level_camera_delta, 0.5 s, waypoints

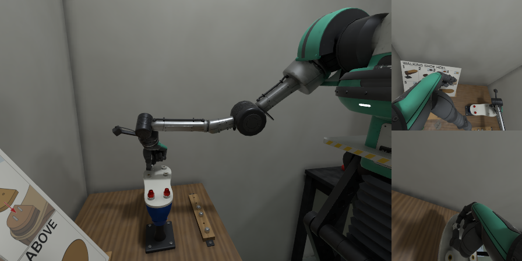R -163 326 682, 0 100 -1, 10 1 99, 5, tips 18 32 106, 19 60 108, 7 44 66, -10 40 59, -21 40 53. L -36 -152 228, -13 68 72, 85 -29 43, 96, tips 15 12 123, 21 -106 124, 4 -106 125, -13 -107 122, -28 -104 102. Base. Camera 494, 1 24 97, 100 -2 0

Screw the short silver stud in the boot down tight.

R498499500500497499503t500497501i500501500m500500500r500500500l500500501 L499500501500500500500 B501500500
